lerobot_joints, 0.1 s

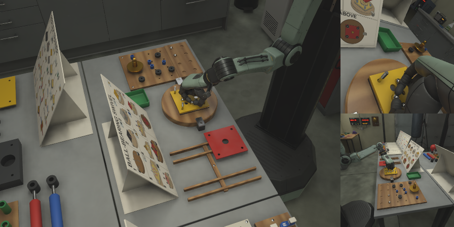R joints 14 4 105 -35 -94 64, 498 -213 34, 0 0 -100, 9 -100 0, 3, tips 22 38 129, 25 66 131, 8 54 76, -14 52 67. Torso joints 710. Base. Camera 1275 382 1071, -49 -45 -75, -67 75 -2
{"j1.pos": 13.5, "j2.pos": 3.6, "j3.pos": 105.3, "j4.pos": -34.7, "j5.pos": -94.4, "j6.pos": 64.2, "grip.pos": 3, "thumb_x.pos": 22.2, "thumb_y.pos": 37.7, "thumb_z.pos": 128.8, "index_x.pos": 25.2, "index_y.pos": 65.8, "index_z.pos": 131.2, "middle_x.pos": 8.3, "middle_y.pos": 53.7, "middle_z.pos": 76.0, "ring_x.pos": -14.2, "ring_y.pos": 51.6, "ring_z.pos": 67.5, "t1.pos": 710.3, "forward.pos": 0.0, "left.pos": 0.0, "turn_left.pos": 0.0}

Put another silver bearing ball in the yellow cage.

{"j1.pos": 13.6, "j2.pos": 3.6, "j3.pos": 105.3, "j4.pos": -34.6, "j5.pos": -94.4, "j6.pos": 64.2, "grip.pos": 4, "thumb_x.pos": 22.1, "thumb_y.pos": 36.6, "thumb_z.pos": 128.8, "index_x.pos": 25.0, "index_y.pos": 66.8, "index_z.pos": 131.2, "middle_x.pos": 8.3, "middle_y.pos": 52.9, "middle_z.pos": 76.6, "ring_x.pos": -14.3, "ring_y.pos": 51.6, "ring_z.pos": 67.4, "t1.pos": 710.3, "forward.pos": 0.1, "left.pos": 0.0, "turn_left.pos": 0.0}
